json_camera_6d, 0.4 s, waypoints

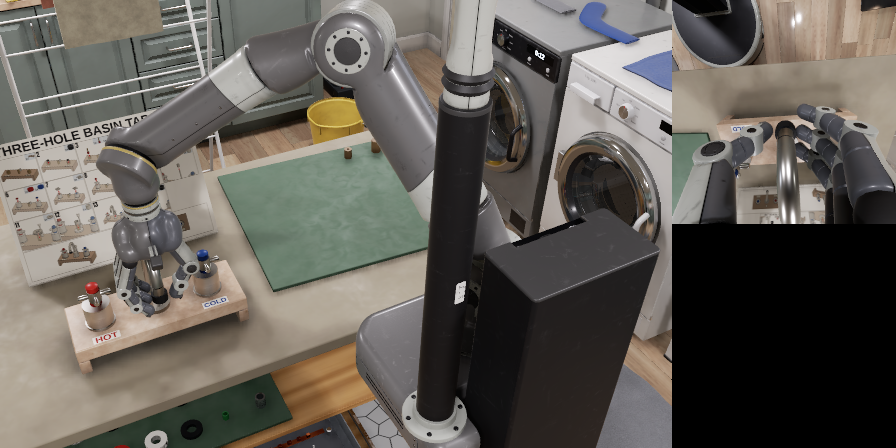R -310 118 1302, 2 79 61, -95 20 -24, 30, tips 0 -27 176, 30 25 178, 0 26 178, -30 25 178. Base. Camera 1054, -2 -79 -61
{"arm": {"position": [-0.310, 0.118, 1.302], "rotation": [0.313, 0.577, -0.754, -0.950, 0.203, -0.239], "gripper": 0.030, "thumb": [0.000, -0.027, 0.176], "index": [0.030, 0.025, 0.178], "middle": [0.000, 0.026, 0.178], "ring": [-0.030, 0.025, 0.178]}, "base": [0.000, 0.000, 0.000]}

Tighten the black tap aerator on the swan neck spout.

{"arm": {"position": [-0.311, 0.119, 1.302], "rotation": [0.064, 0.610, -0.790, -0.998, 0.052, -0.041], "gripper": 0.022, "thumb": [0.000, -0.021, 0.175], "index": [0.030, 0.023, 0.178], "middle": [0.000, 0.023, 0.178], "ring": [-0.030, 0.023, 0.178]}, "base": [0.000, 0.000, 0.000]}
